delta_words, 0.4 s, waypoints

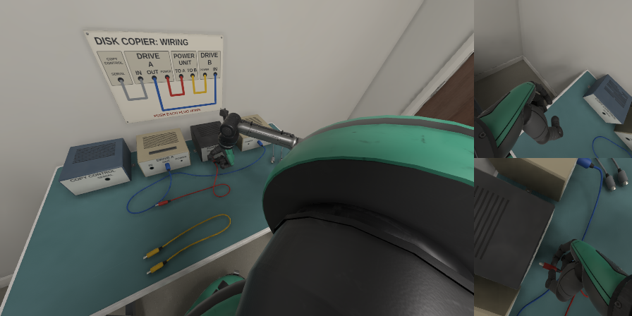R -62 478 455, -69 72 -4, 69 67 26, 0, tips 18 35 106, 20 56 108, 7 45 62, -11 43 55, -22 42 50. L -492 331 69, 37 64 68, 90 -43 -8, 15, tips 17 -25 106, 17 -68 108, 6 -43 74, -10 -40 66, -21 -39 59. Base. Head -50 40. Camera 513, 6 70 71, 100 -8 0

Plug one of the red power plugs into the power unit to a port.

R left 6 down 1 away 13 tipaway 0 close 1t501509496i501492496m500500500r501500500l500500500 L right 0 open 1t500501500i500500500m500500500r500500500l500499500 B500500500 E500500
